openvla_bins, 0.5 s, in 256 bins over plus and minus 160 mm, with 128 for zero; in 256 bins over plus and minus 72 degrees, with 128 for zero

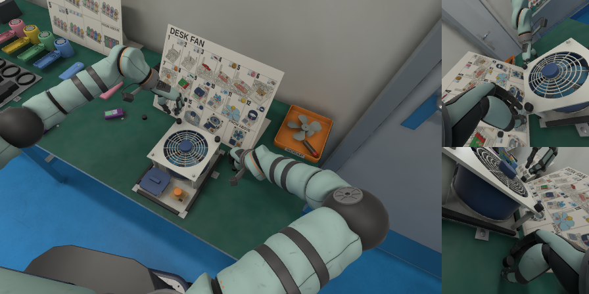R 47 64 826, -4 54 84, -40 -78 49, 30, tips 13 18 104, 18 60 105, 3 60 106. L -155 -114 791, -5 55 84, -100 0 -6, 9, tips 13 -29 105, 18 -52 106, 2 -50 106. Base. Camera 738, 4 -54 -84

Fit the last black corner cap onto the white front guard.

128 128 128 128 128 128 94 128 128 128 128 128 128 128 128 128 67 120 181 129 119 112 94 128 128 128 127 127 127 129 124 127 128 128 128
